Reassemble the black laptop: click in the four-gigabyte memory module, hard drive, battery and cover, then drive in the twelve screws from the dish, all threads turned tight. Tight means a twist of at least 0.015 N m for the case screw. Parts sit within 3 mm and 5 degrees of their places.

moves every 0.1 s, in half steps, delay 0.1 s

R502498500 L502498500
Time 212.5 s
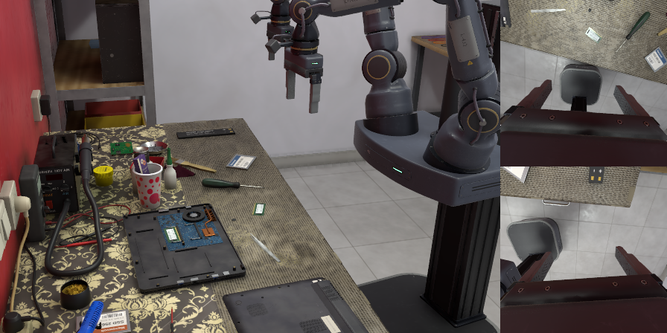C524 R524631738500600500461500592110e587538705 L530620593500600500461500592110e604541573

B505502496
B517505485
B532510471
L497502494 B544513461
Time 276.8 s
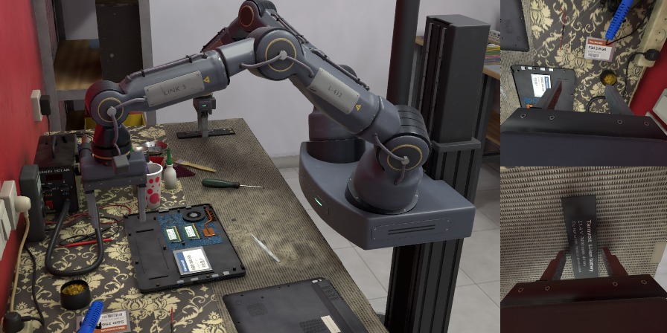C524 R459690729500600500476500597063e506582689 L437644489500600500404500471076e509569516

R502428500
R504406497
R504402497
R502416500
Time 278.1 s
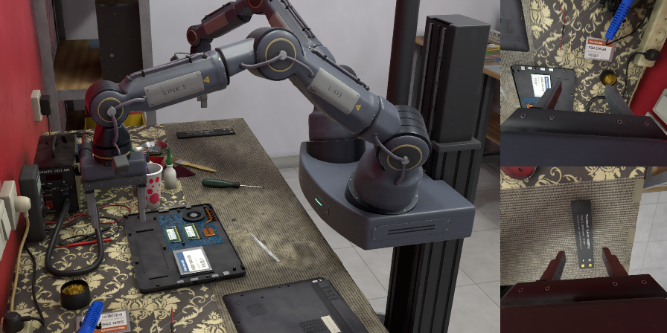C524 R459664730500600500476500597063e512568684 L437644489500600500404500471076e509569517

R502592498
R502584500
R502564500
R502542500
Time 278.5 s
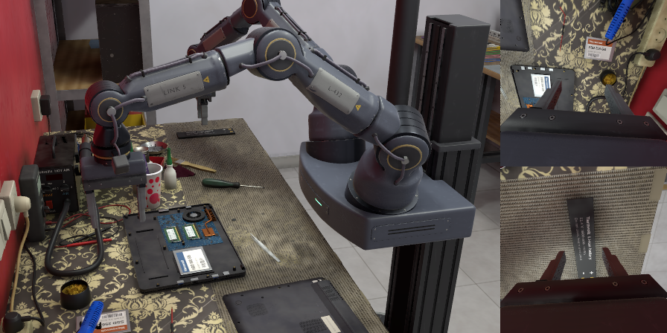C524 R459683730500600500476501597063e507579688 L437644489500600500404500471076e509569517

R502526500
R502522498
R502512498
hold
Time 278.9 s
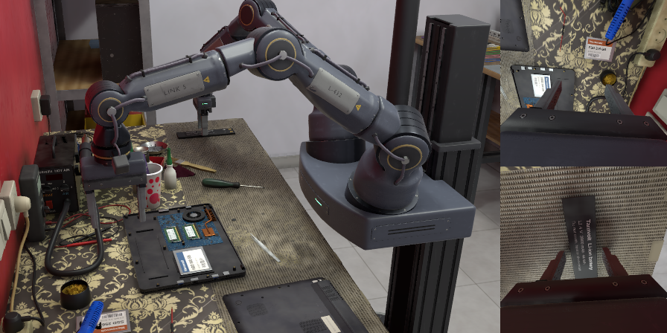C524 R459690729500600500476500597063e505582689 L437644489500600500404500471076e509569516

hold
hold
R502464500
R502428500
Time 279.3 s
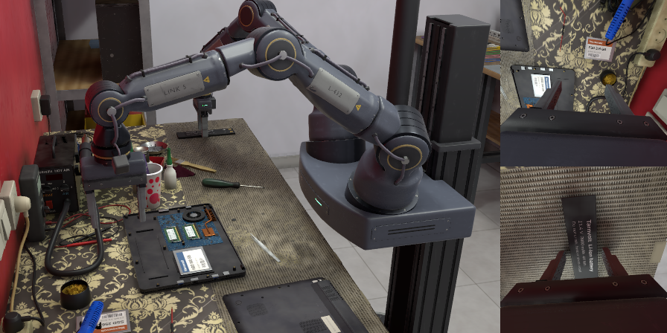C524 R459688730500600500476500597063e506581688 L437644489500600500404500471076e509569516

R502404498
R502404498
R502414500
R502434500
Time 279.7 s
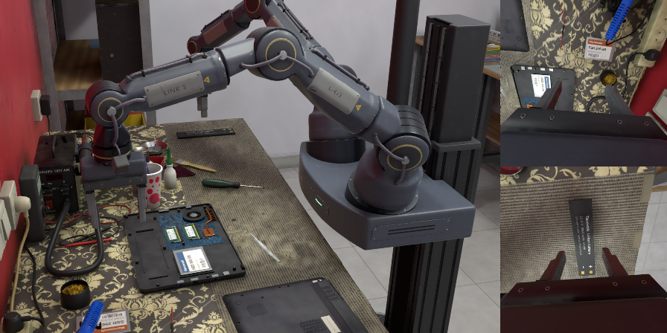C524 R459668730500600500476500597063e510570684 L437644489500600500404500471076e509569516

R502460500
hold
hold
hold
hold
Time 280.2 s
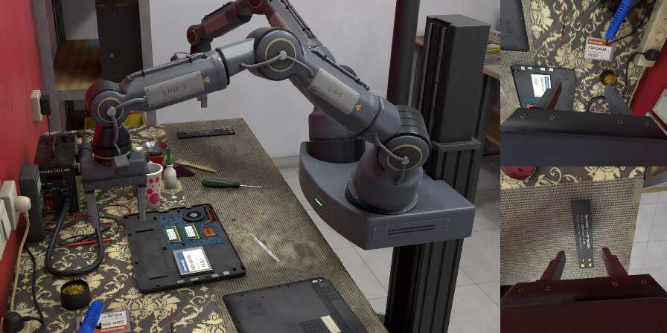C524 R459663730500600500476500597063e512568684 L437644489500600500404500471076e509569517

R502536498
R502574498
R502592500
R502588500
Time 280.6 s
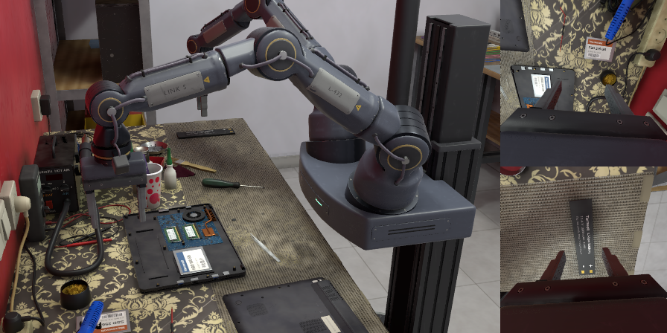C524 R459674730500600500476500597063e510572685 L437644489500600500404500471076e509569517

R502566498
R502544498
R502530500
R502522500
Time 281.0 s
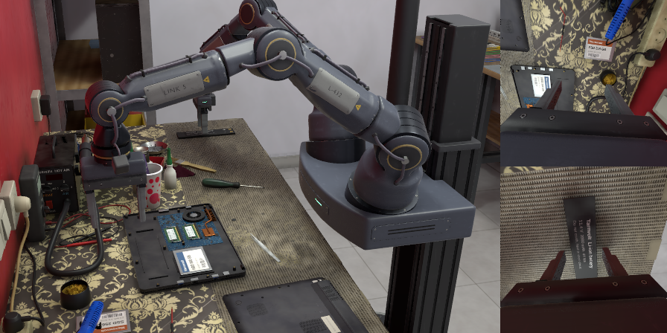C524 R459688730500600500476500597063e506581689 L437644489500600500404500471076e509569516

R502512498
hold
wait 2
R502498500
R502500500
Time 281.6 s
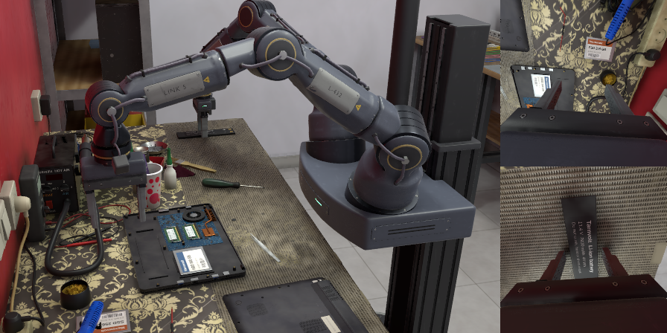C524 R459690729500600500476500597063e505582689 L437644489500600500404500471076e509569516

hold
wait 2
R502496500500500500460
R502498500500500500460
R502498500500500500460
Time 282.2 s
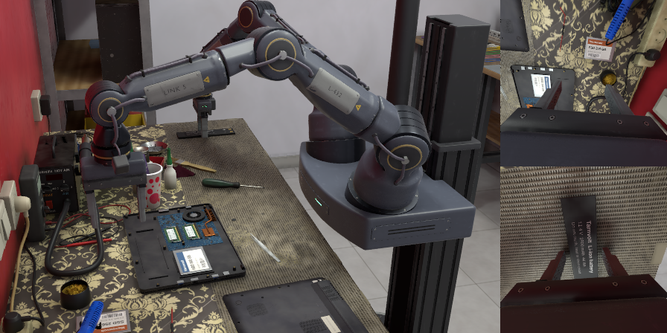C524 R459691730500600500476500597063e505583689 L437644489500600500404500471076e509569517

hold
R502496498500500500460
R502496498500500500490
R502496498500500502490
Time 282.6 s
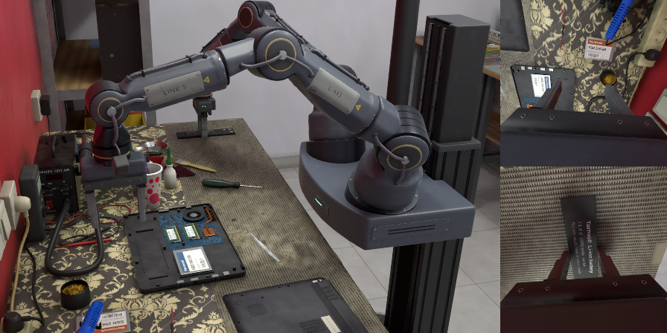C524 R459691730500600500476501597047e505583689 L437644489500600500404500471076e509569517

R502496500500500502490
R502498500
hold
hold
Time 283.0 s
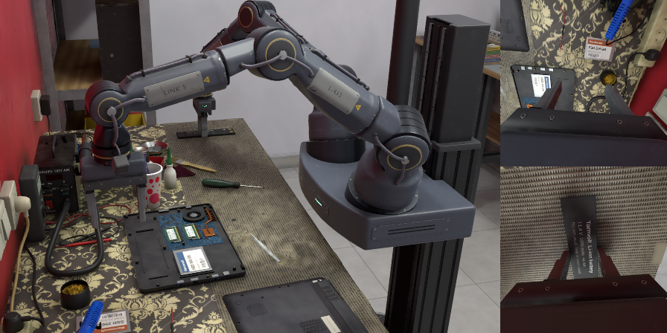C524 R459691730500600500476500597047e505583689 L437644489500600500404500471076e509569516

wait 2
R503460491 L525472494500508500500
R505428481500498500500 L551448488500518500500
R517424455500492500500 L580454479500536502500
R531450428500486500500 L597484476500552500500
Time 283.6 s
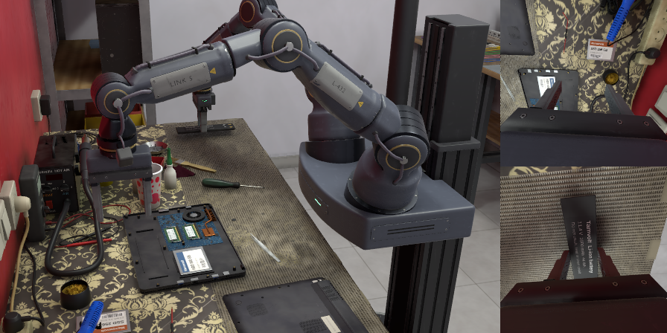C524 R460681727500600500475500597047e508573685 L444637488500600500402500481076e517559516

R536472409500480500500 L608496476500562500500
R536488401500476500500 L609498474500562498500
R532496397500474500500 L607498474500562498500
R527498396500474500500 L608500476502562498500
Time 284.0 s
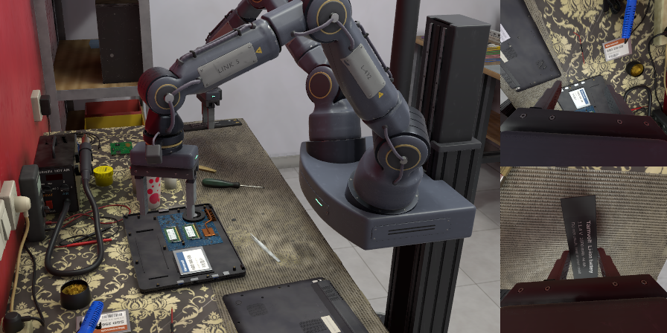C524 R467677707499600500460500592047e514560677 L466636482500600499403500525076e536546510

R527498392500474498500 L610500476502562500500
R525496393500476498500 L609500474500562500500
R519496393500476500500 L607498474500562500500
R517498392498474500500 L609498474500564498500
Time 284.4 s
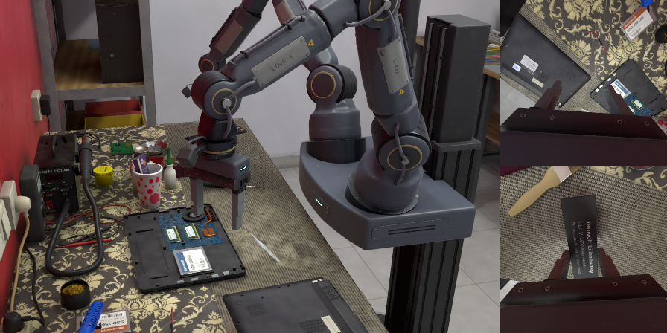C524 R472677684500600500443500582047e516554670 L489636477499600500425500567076e556540504

R515498392498474500500 L610500476500562498500
R513498394500474500500 L604500477500560500500
R509498393500474500500e487492470 L592498479500554500500
R507498395500474500500 L570498484500542498500
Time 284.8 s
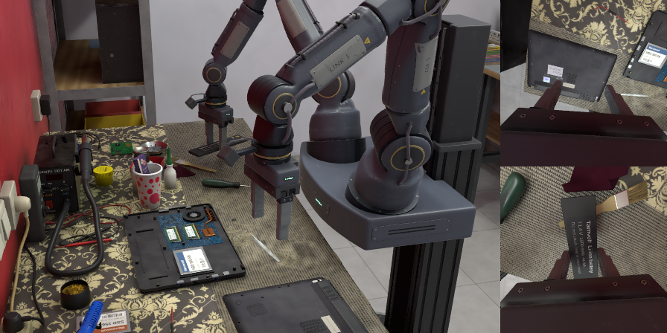C524 R474677661500600500428500569047e514551663 L512636472499600500463500593076e575538502

R504498392500474498500 L541500493500524498500
R500498392500474500500
R496498391498472500500
R494498391498472500500 L502498500
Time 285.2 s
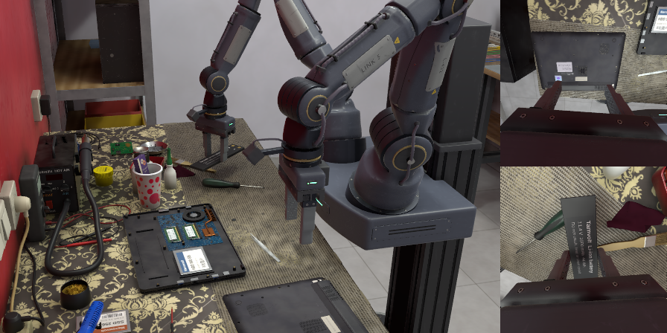C524 R474677637500600500416500554047e508550653 L519637470500600500477500597076e578538502

R493498396500474500500
R491496394500474500500
R487496397500474500500
R483498395498474500500
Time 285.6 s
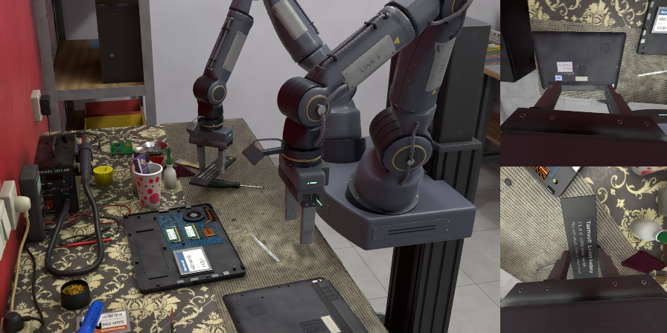C524 R472677614500600500407500536047e501552642 L519636470500600500477500597076e579538502

R478498394498474500500
R479498398500474500500
R476498394500474500500
R473498397498474500500
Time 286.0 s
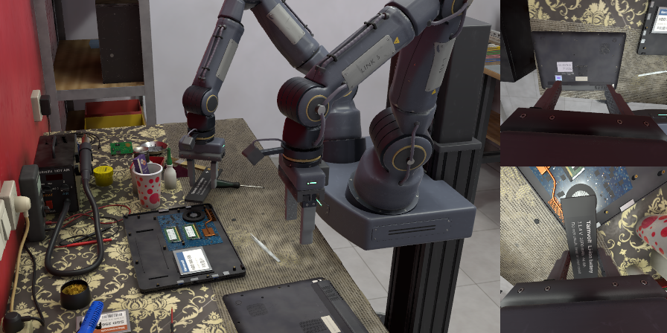C524 R467677591501600501401501517047e494558630 L519636470500600500477500597076e579538502

R469498398498474500500
R468498402500474500500
R465498398500474500500
R461498401498476502500
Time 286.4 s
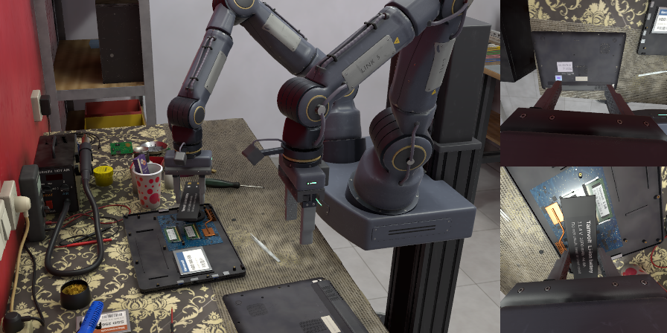C524 R461677571501600500400501499047e489564620 L519636470500600500477500597076e579538502

R458496404498476502500
R456498404498474500500
R452502409500476500500
R451506413500480502500
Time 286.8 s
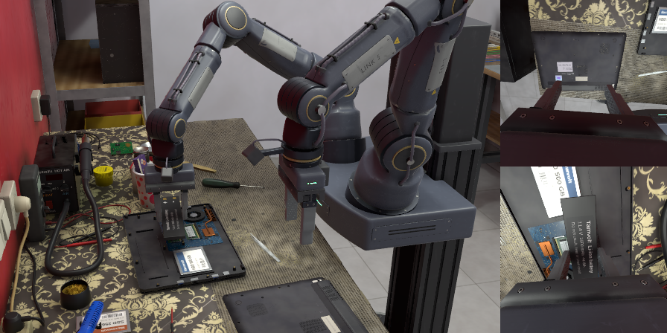C524 R452677550501600500402501480047e484575607 L519636470500600500477500597076e579538502

R463518423498488502500
R483528444498496502500
R493520471
hold
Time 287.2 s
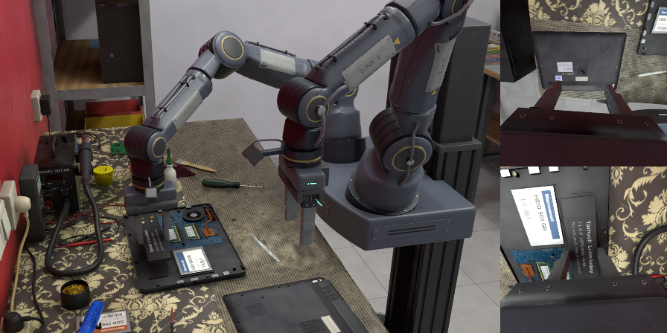C524 R444682532501600501405501470047e483591592 L519637470500600500477500597076e579538502

hold
hold
hold
hold
R501498504
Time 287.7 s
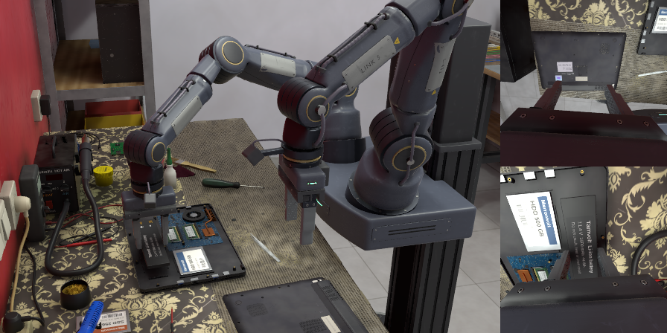C524 R444682532500600500404500471047e483591592 L519637470500600500477500597076e579538502

L501498504
R501498504
hold
hold
R500514502
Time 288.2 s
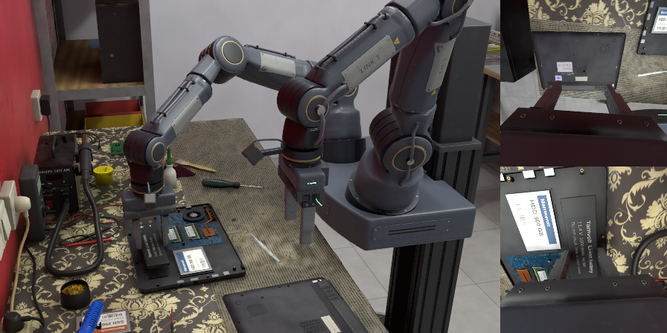C524 R444682533500600500404500471047e483591592 L519637470500600500477500597076e579538502

R498528502
R498530502498500500500
R498520502
R503510504
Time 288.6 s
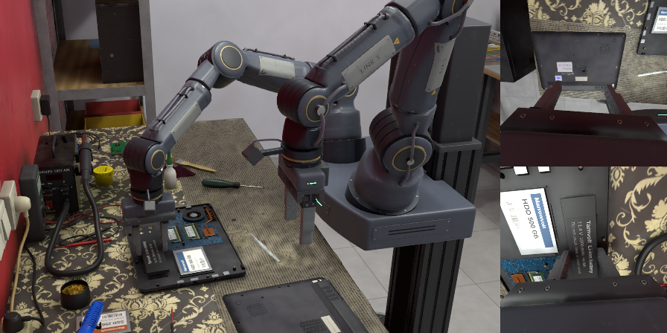C524 R443687532500600500404500471047e482594592 L519637470500600500477500597076e579538502

hold
hold
R500508502
R500514502
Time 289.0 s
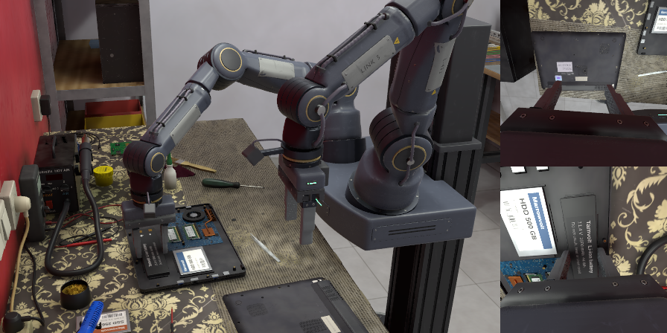C524 R443688533501600500404501471047e482595591 L519637470500600500477500597076e579537502

R500522502
R500526502
R501528504
hold
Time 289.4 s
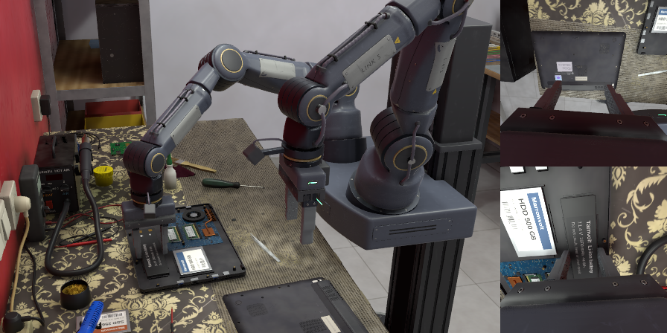C524 R443689532501600500404501471047e482596591 L519637470500600500477500597076e578537502

hold
R501516504
R501508504
R501500504
R501492504
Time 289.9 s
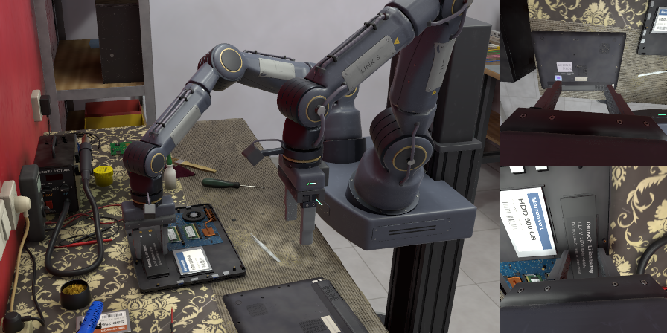C524 R443688532501600499404500471047e482595591 L519637470500600500477500597076e578538502

R501490504
hold
hold
hold
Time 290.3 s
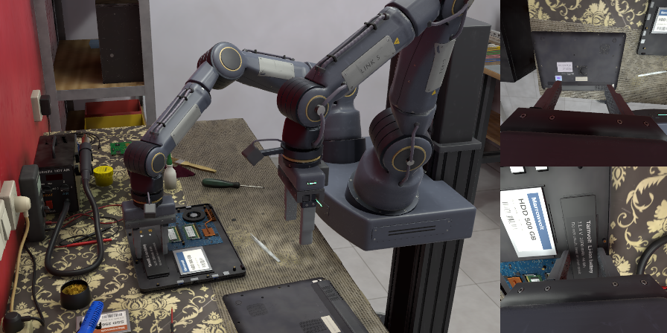C524 R443688532500600499404500471047e482594592 L519636470500600500477500597076e579538502

R500492502500500498510
R500494502500500498506
hold
R503492504500500500500
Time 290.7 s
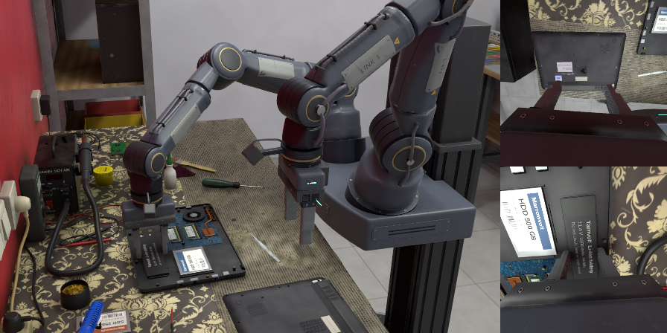C524 R443688532501600499404500471048e482595592 L519636470500600500477500597076e579538502

hold
hold
hold
hold
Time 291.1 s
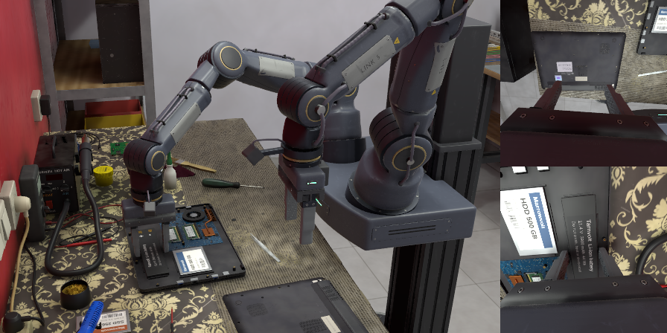C524 R443688533501600499404500471053e482594592 L519637470500600500477500597076e579537502

hold
R500468502
R500436502
R502414502
R504412501
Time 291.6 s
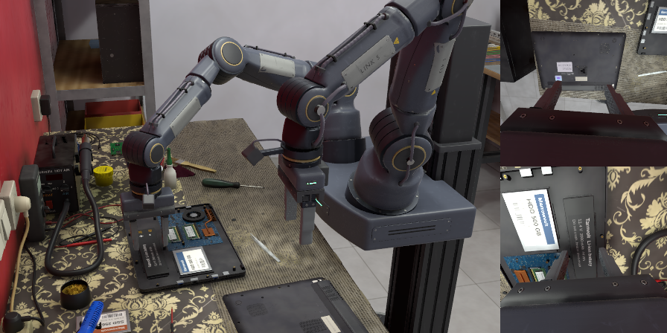C524 R443679533500600499404500471053e484588593 L519637470500600500477500597076e579537502

R502406502
R500406502
R500408502e511472508
R502412502e511476506
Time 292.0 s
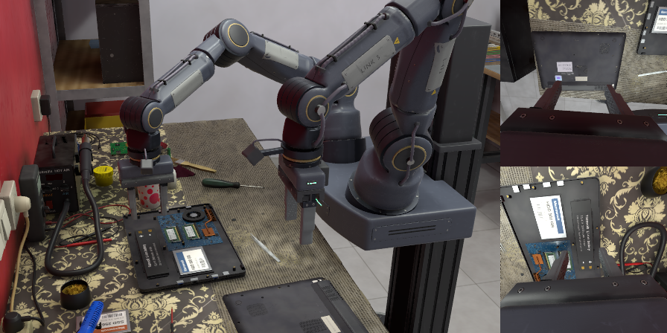C524 R443659533500600499404500471053e487579596 L519637470500600500477500597076e579538502

R500424502e511480502
R502438502
R502466502
hold
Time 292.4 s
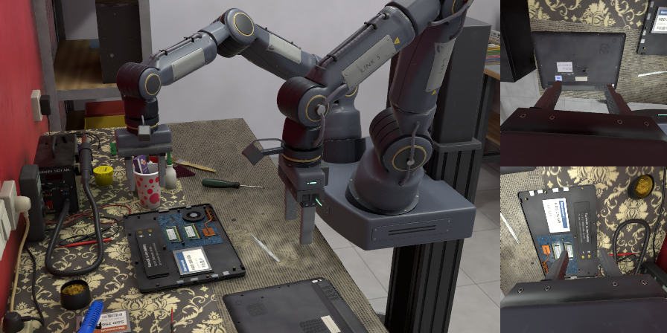C524 R443644533500600499404500471053e489575596 L519636470500600500477500597076e579537502

hold
hold
hold
B497504500
B493510500
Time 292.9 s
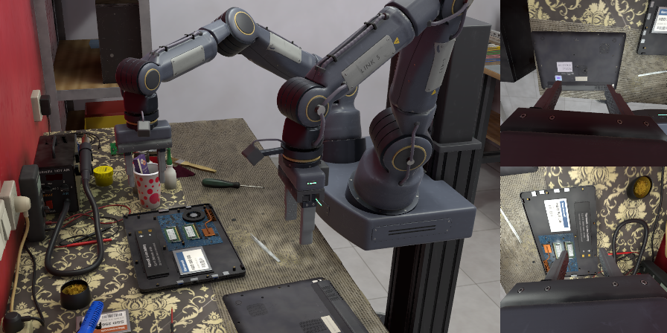C524 R443644532501600499404500471053e489575596 L519637470500600500477500597076e579537502

B488517500
B484524500
B479531500
B474537500
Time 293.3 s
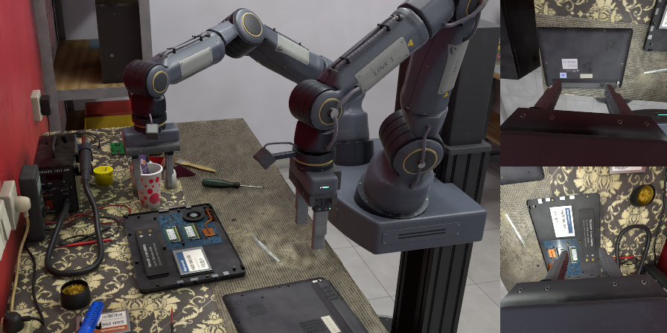C524 R451644526501600499404500471053e498575588 L526636464500600500477500597076e588537494

B471542500
B468547500
B465551499
B463553499
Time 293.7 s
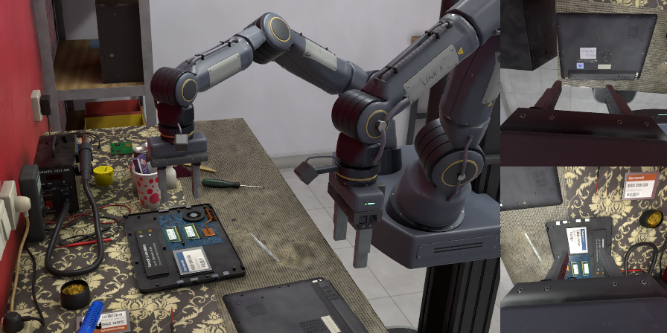C524 R468644510501600499404500471053e516575571 L544636448500600500477500597076e606537478

B461556500
B460558500
B460557500
B460557500
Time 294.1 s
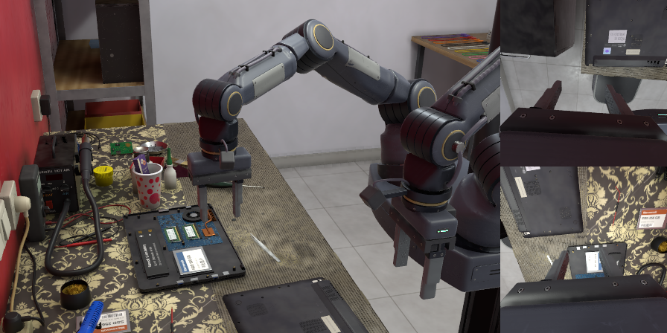C524 R490644490501600499404500471053e538575551 L566637428500600500477500597076e628537457

B462555500
B462555499
B464552499
B468546500
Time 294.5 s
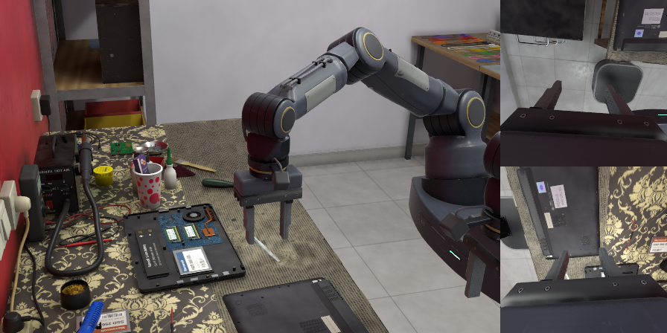C524 R511644471501600500404500471053e559575532 L587637408500600500477500597076e649537438

B471543500
B475537500
B478532500
B483524500
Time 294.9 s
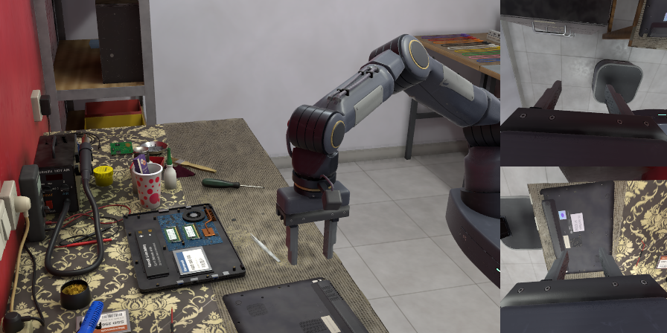C524 R527644456501600500404500471053e574575518 L603637393500600500477500597076e663537424

B487518500
B492511500
hold
hold
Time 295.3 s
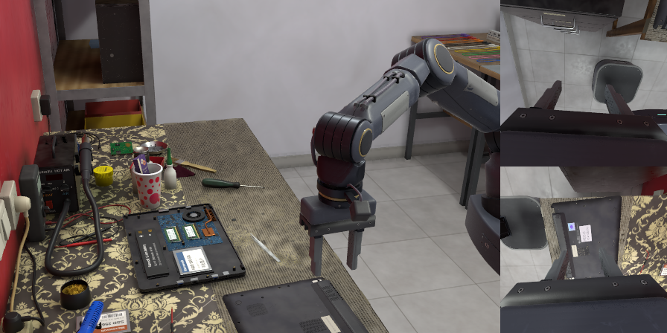C524 R533644450501600500404500471053e579575514 L609637388500600500477500597076e668537420

hold
hold
hold
hold
